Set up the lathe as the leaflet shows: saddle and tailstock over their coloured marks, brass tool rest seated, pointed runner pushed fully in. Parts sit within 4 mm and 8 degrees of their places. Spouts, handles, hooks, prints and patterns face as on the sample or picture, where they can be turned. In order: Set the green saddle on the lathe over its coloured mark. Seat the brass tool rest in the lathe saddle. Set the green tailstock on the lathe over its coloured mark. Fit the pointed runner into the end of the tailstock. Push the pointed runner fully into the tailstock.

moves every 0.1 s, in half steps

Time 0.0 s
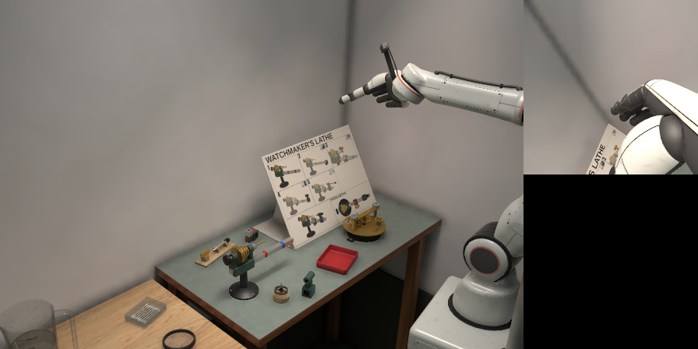C524 R572616657436547561568499573136t521485675i530648677m506649678r482650673l460647646e668603523

hold
R500506500
R500520500e500518500
R500534500e500536500
R500546500e500544500
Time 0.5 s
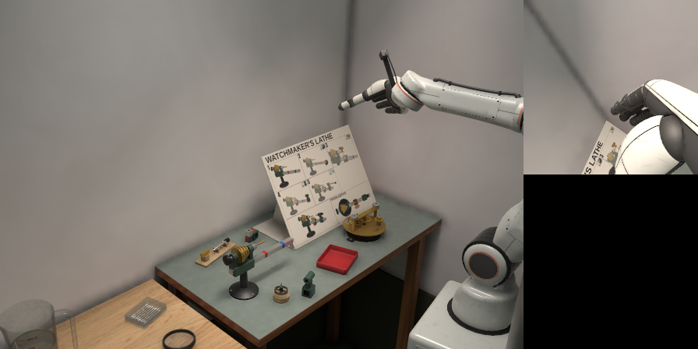C524 R572622657436547561568499573136t521485675i530648677m506649678r482650673l460647646e668607523

R501546502e500542500
R501542502e500542500
R500530500e500540500
Re500524500
hold
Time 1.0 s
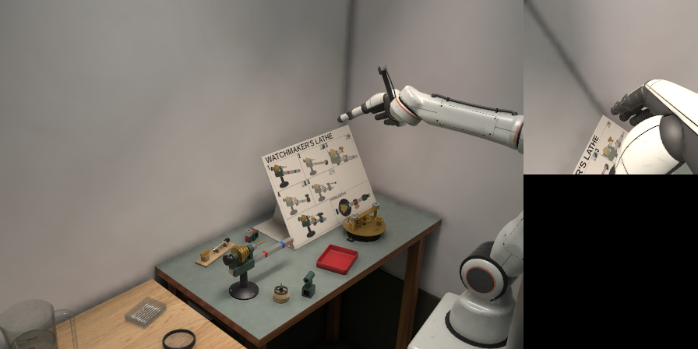C524 R572630657435546561568499573136t521485675i530648677m506649678r482650673l460647646e668617523

hold
hold
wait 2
Ri499500500m500493500r500499500
Ri496500500m500459494r500474501l501492504
Ri494500500m501425465r501433485l504456508
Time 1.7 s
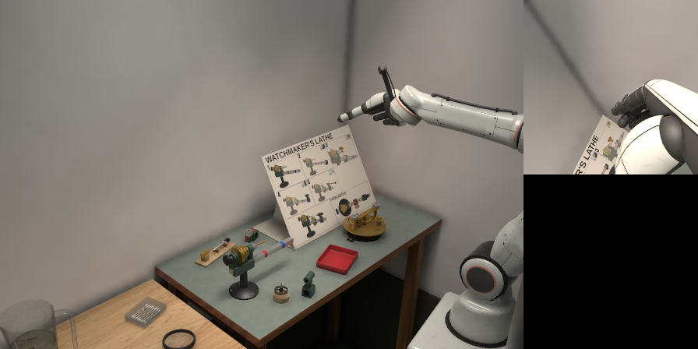C524 R572630657436547561568499573127t521485675i527648677m505617674r482629674l461640650e668617523

Ri493500499m503431440r503415443l509417484
Rm504464441r503445429l509424442
Rm502490467r502482446l505464438
Rm500498488l500496462
Rr500500493l501501490
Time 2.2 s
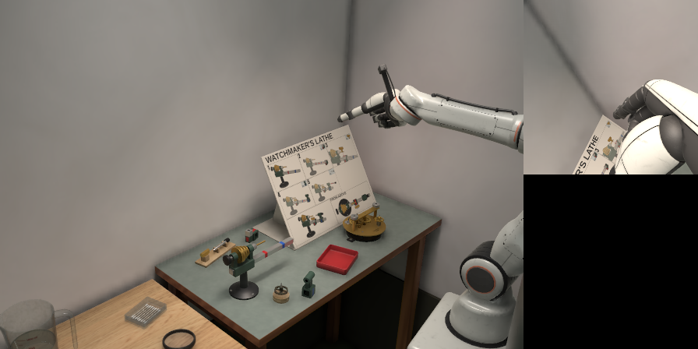C524 R572630657436547561568499573097t521484675i521643678m509562607r486557597l469555590e668617523

Rt500502500i500499500r500500497l501500495
R493504499500498496500t500507501i500494500m500500499
R483506496498494490500t500512501i500492500
R468510491498488484500t500515501i500492499
R456514488498484475500t500513500i500491499
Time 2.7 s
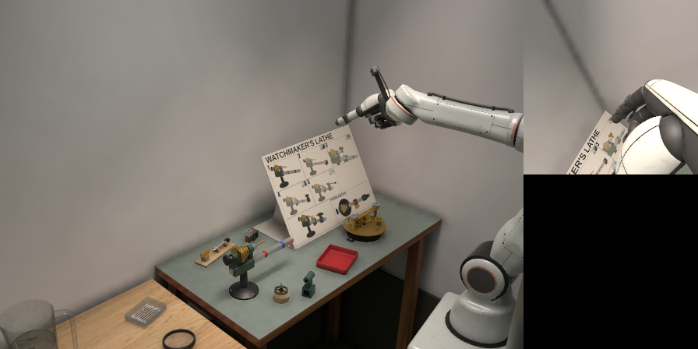C524 R567632655437554556563494577075t522500677i521631678m509562605r486557594l470555585e667616525

R452516487499482472500t500512500i500489500
R449518486497480471500t500512500i500488500
R446518485497480471500t500512500i500488500
R446518485499480470500t500511500i500489500
R444518484499478470500t500510500i500488500
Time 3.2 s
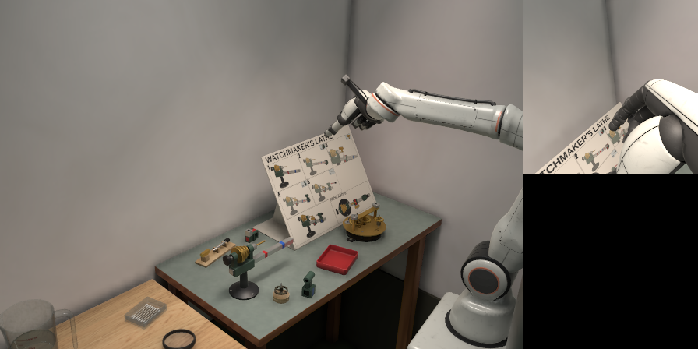C524 R553638650446572544544479587047t522519677i521612678m509562605r486557594l470555585e662613534

R445518486499478472500t500510500i500495500
R445518486499478472500t500502500i500495500
R446518483499478472500t500506499i500491499m500500499r500501499l500501498
R446518483499478472500t499500500i500498500m500500501r500501500l500500499
R444518484499476472500t500503500i500497500m500500501
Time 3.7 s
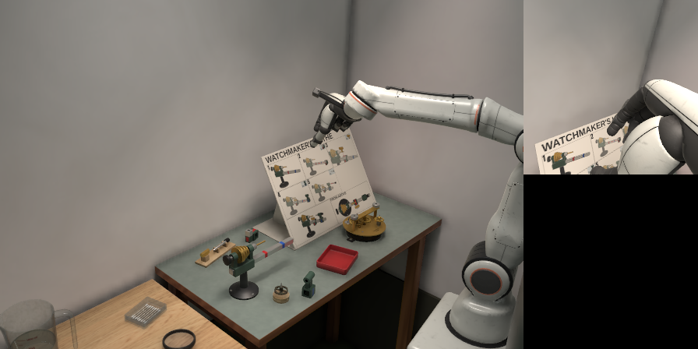C524 R539644646459584535521471593034t521527676i522603678m509562605r486557593l469556584e653610541

R444520484499476472500t500501500i500502500r500500501l501500501
R446520483500478474500t500501500
R444520484502478473500
R444520484502476473500
R443520482500476474500
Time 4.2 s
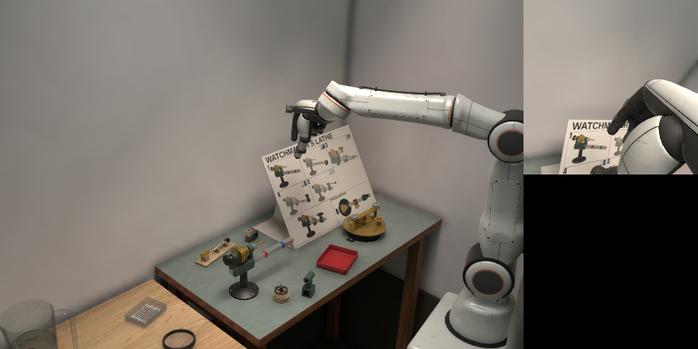C524 R523651640480594528489469594035t521527676i522605678m509562606r486557594l470556585e640609549

R443520482500476474500
R443522482502476473500
R443522482503476475500
R445522481503476475500
R445520481503476475500
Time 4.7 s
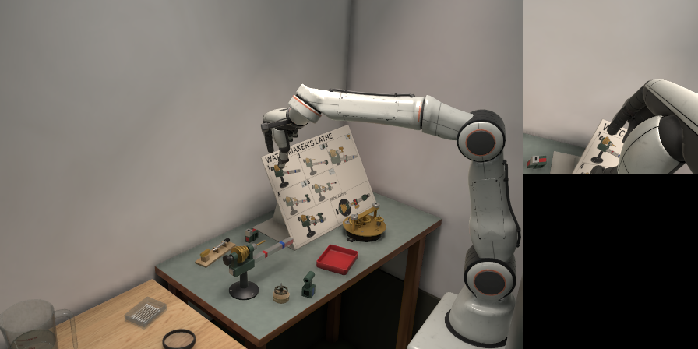C524 R509657636498596528462474589035t521527676i522605678m509562606r486557594l470556585e624611554

R444522480502476478500
R444522480502474478500
R442522480504474477500
R442524480504474477500
R442524478504474477500
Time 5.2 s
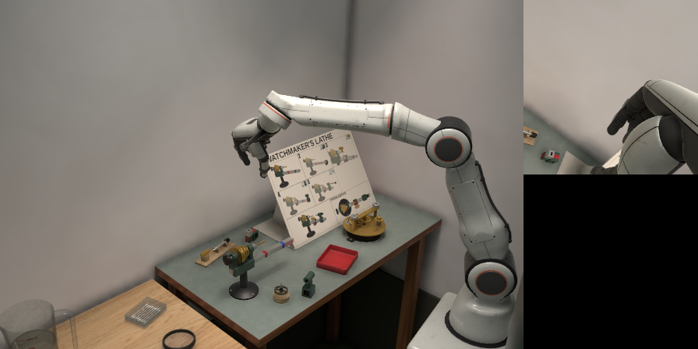C524 R491664630516593532435485574035t521527676i522605678m509562606r486557594l470556585e608617558

R442524478504474479500
R442526478504472479500
R446530483504472479500
R456544492504474483500
R469558504503478486500
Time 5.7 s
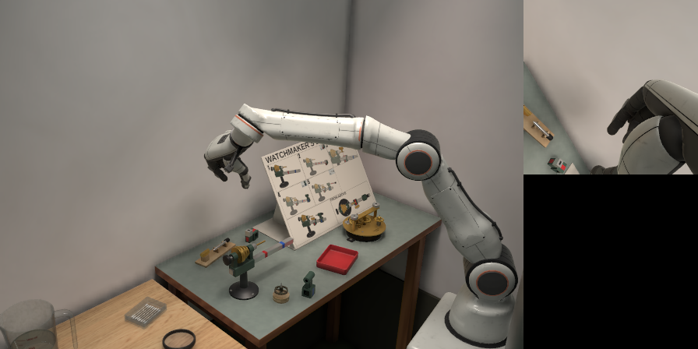C524 R477674626526587541416499555035t521527676i522605678m509562606r486557594l470556585e592626560

R492560516503488492500
R507556523502494499500
R515542522
R514532518
R508516510
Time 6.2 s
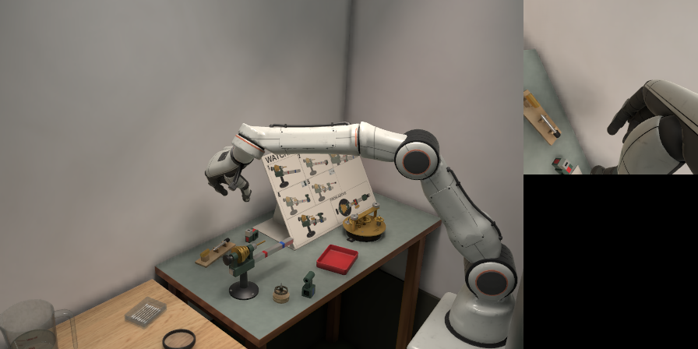C524 R478687631526586543414500551035t521527676i522605678m509562606r486557594l470556585e591626562

R506506504
hold
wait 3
R504496500
hold
R504496500
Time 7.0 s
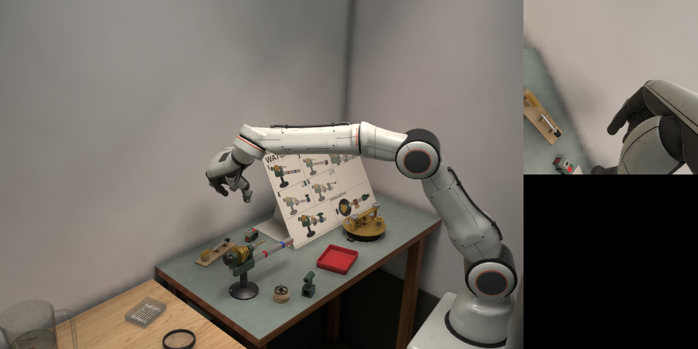C524 R478687631526586543414500551035t521527676i522605678m509562606r486557594l470556585e592626562

hold
hold
R507510506
R510526513
R511544521
R512556525498500501500
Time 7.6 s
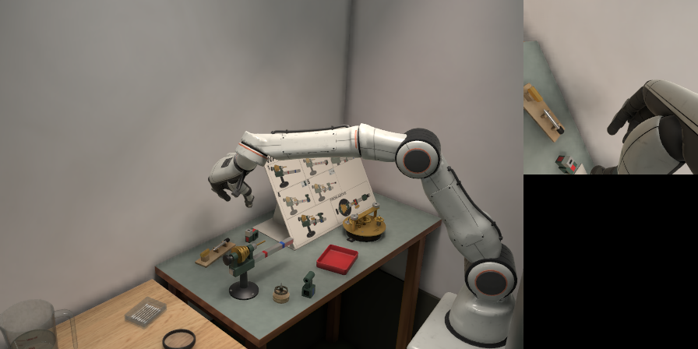C524 R480694634526586543414500551035t521527676i522605678m509562606r486557594l470556585e592626563

R513564527
R516566528501502502500
R516564528
R516564528
R514560529
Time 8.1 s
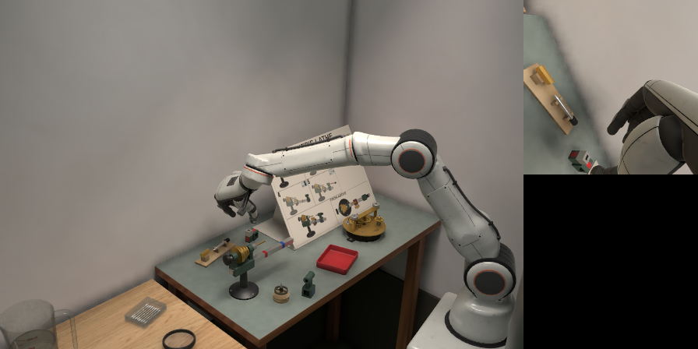C524 R483713642526586543415500552035t521527676i522605678m509562606r486557594l470556585e591628566

R513560527498500501500
R512546519
R510528513
R504512505501500502500
hold
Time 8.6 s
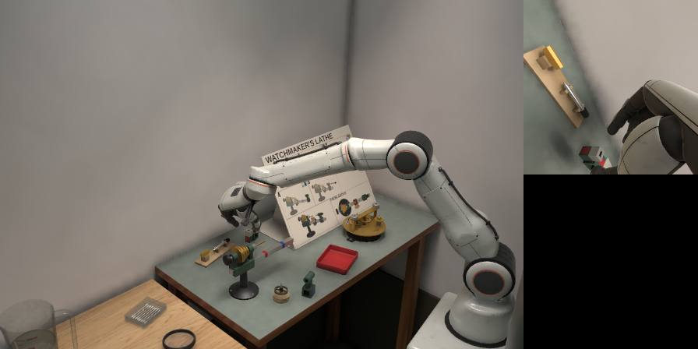C524 R485723646526587542415500553035t521527676i522605678m509562606r486557594l470556585e589630569

hold
hold
hold
R504504505t500503500i499498500
R506512509t500505500i499496500
R508516510
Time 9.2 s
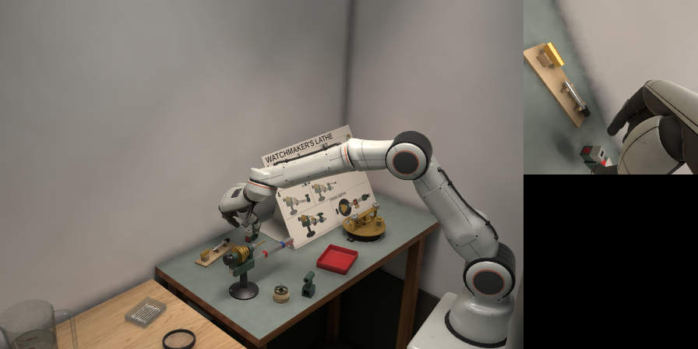C524 R485724648526587542415500552030t521531676i521603678m509562606r486557594l470556585e589630570

R508516510503500501500t500504500i500496500
R507514508t500504500i500495500
R507514508
R507512508t500503500i500495500
R505510507t500503500i500495500
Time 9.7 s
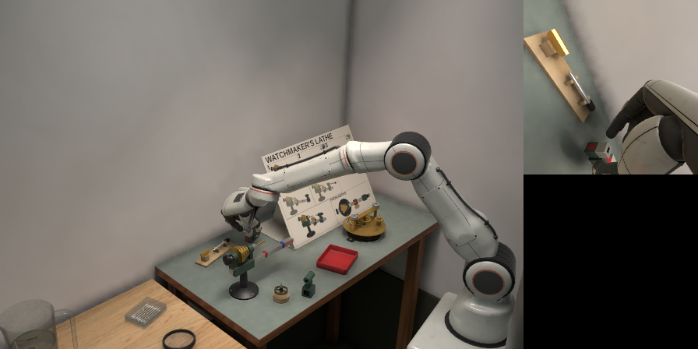C524 R486729650526586543415499552022t522536676i522597678m509562606r486557594l470556585e588631571

R504508505t500504500i500495500
R504506505t500504500i500495500
Rt500504500i500495500
R503500501t500504500i500495500
Rt500504500i500495500
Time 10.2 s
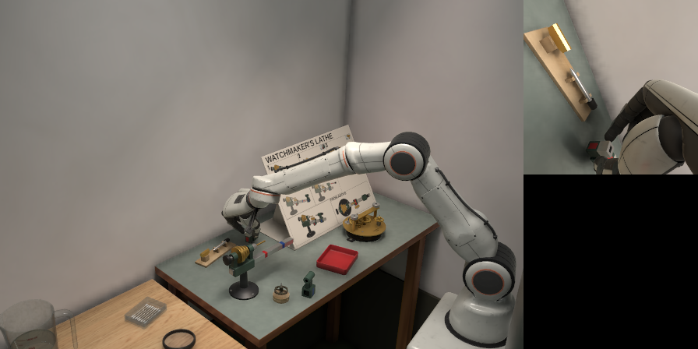C524 R487730651525586543415499552012t522542677i522589678m509562606r486557594l470556585e588631571

Rt499504500i500495500
Rt499504500i500494500
Rt500504500i501494500
Rt500504500i500494500
Rt501506499i501493498m500500499l500500499
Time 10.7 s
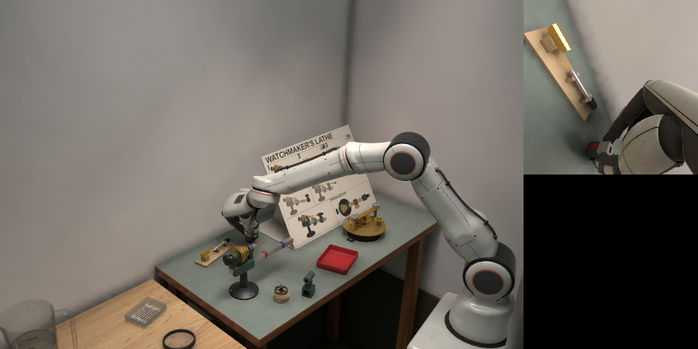C524 R487730651525586543415499552005t521546677i522582679m509562606r486557594l470556585e588631571

Rt502520493i503479492m500500496r500500496l500500497
Rt504534486i506467484m500499495l501500496
Rt504539483i507464482m500500495r500500496l501501496
Rm500500495r500500496l501501496
R502492499t505537485m500500496r500500496l501501497
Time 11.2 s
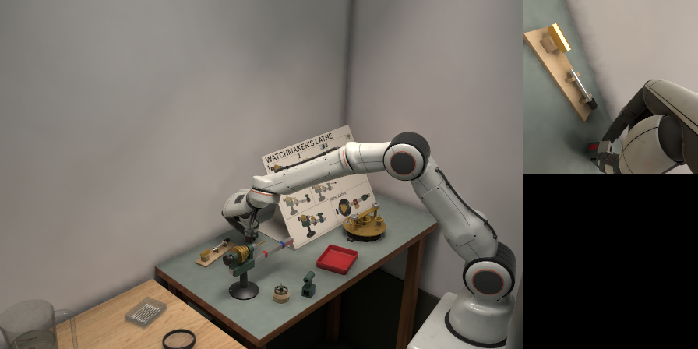C524 R487730651525586543415499552002t520548676i523581678m509562598r486557588l470557579e588631571

R504484498m500500496r500501496l501501497
R502472499m500500496r500501496l500501497
R503466501m500500496r500501496l500501497
R500468500m500500496r500501496l500501497
R502476499t506537484m500501496l500501497
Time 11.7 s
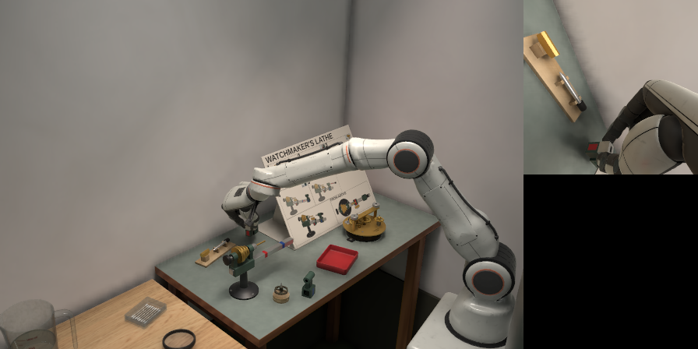C524 R487724651525587543415499552002t520548676i523581678m509562592r486559581l469558574e590630571

R502486499r499502498l500501498
Rt507537485m500501498
hold
Rr500502499
R504496498
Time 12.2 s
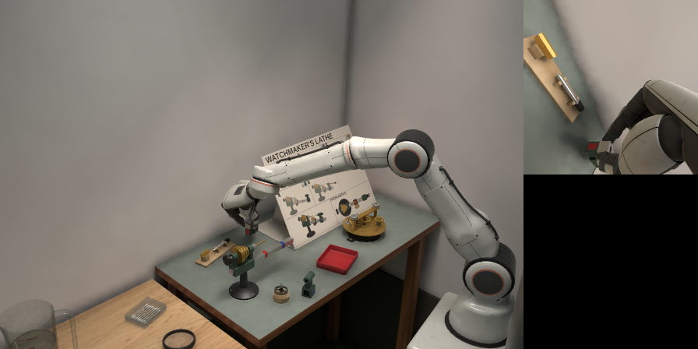C524 R487723651525586543415499552003t521548676i523581678m509564589r486561580l469559572e590629570

R511488491499496498500
R525476481497488497500
R540458466495478498500
R556446453494472496500
R566438445495468498500
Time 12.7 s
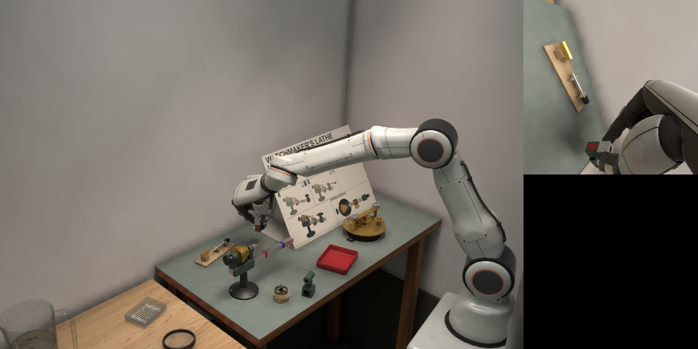C524 R496714642520587545407503536003t521548676i523581678m509564589r486561580l469559572e602621566

R573436440498464501500
R574434442502464504500
R572440443505468507500
R566454449512470508500
R557476459516472508500
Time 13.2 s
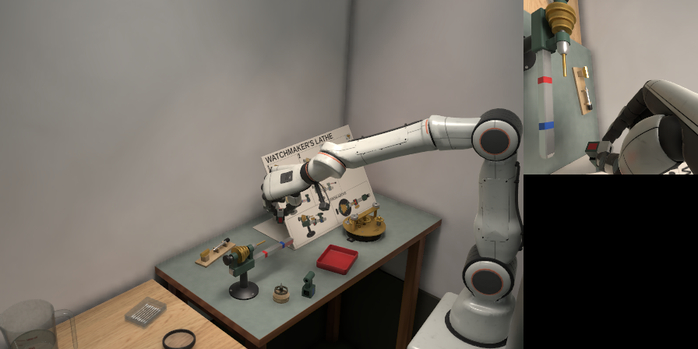C524 R513699627498583556400495504003t521548676i523581678m509564589r486561580l469559572e632610552

R547500477521474509500
R537514489521478509500
R524516496514482507500
R516512496507488506500
R513514490503488503500
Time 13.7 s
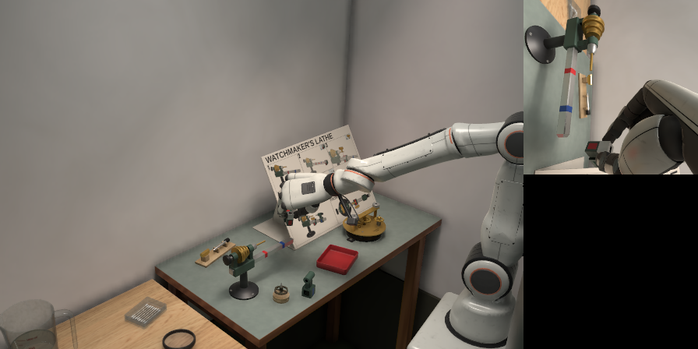C524 R519701626482574565402488486003t521548676i523581678m509564589r486561580l469559572e644609546

R515516489500488500500
R515510494501490502500e505500496
R515508500503486503500e511514491
R524518496502478504500
R531518496500470504500
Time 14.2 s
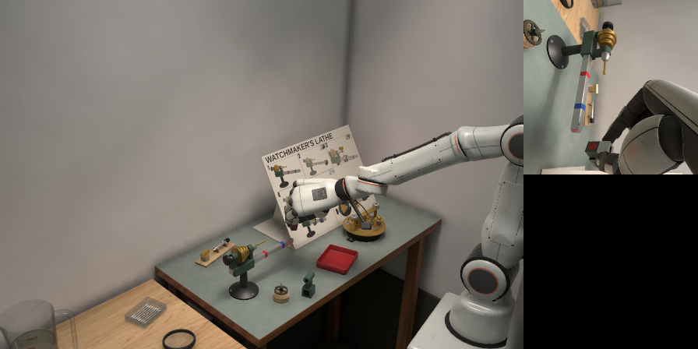C524 R524705624468571563406486468003t521548676i523581678m509564589r486561580l469559572e647610544

R535522496496466500500
R532522498491466493500
R528520499488468487500
R524516501488470486500t507537485
R519512499489472483500
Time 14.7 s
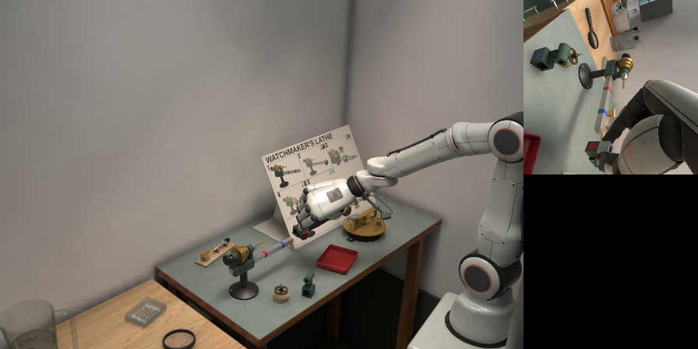C524 R531711622457578545420489441003t522548676i523581678m509564589r486561580l469559572e642610547

R509510494491476484500
R495506487495486489500
R487500484498494494500
R491498489
hold
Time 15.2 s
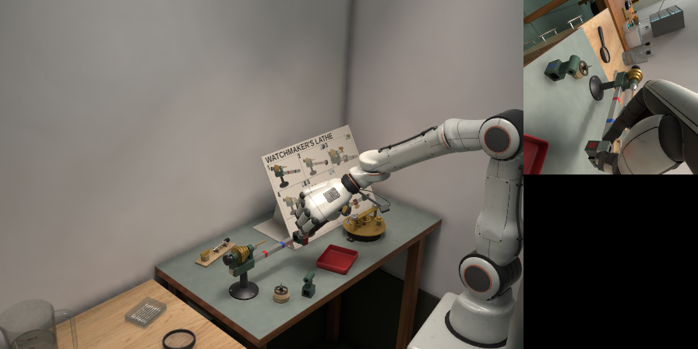C524 R530713619459583538425493434003t523548676i523581678m509564589r486561580l469559572e638610552

hold
hold
R500496500
R499496498502498499500
R496496495504494498500
R493496492506492498500
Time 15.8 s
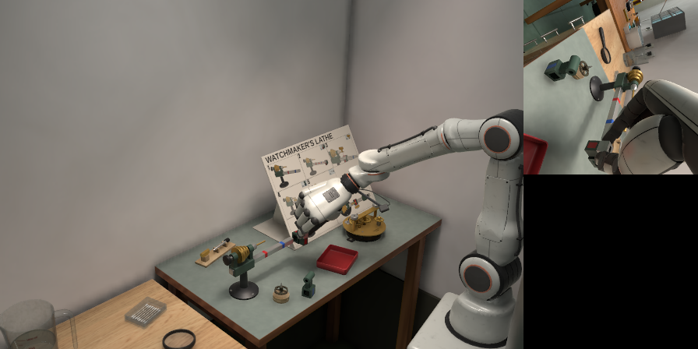C524 R530712619459583538426494433003t523548676i523581678m509564589r486561580l469559572e638610552

R490498491507490497500
R489498489506492498500
R490498487
R490496487
R488496486501498502500
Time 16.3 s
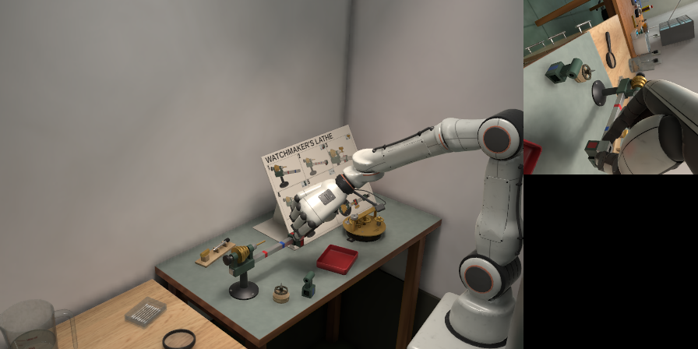C524 R526712616458582539430498429003t524548676i523580678m509564589r486561580l469559572e638610552

R482498483t503537484i506465483
R478498479499496503500
R475498476
R471498471
R467498468
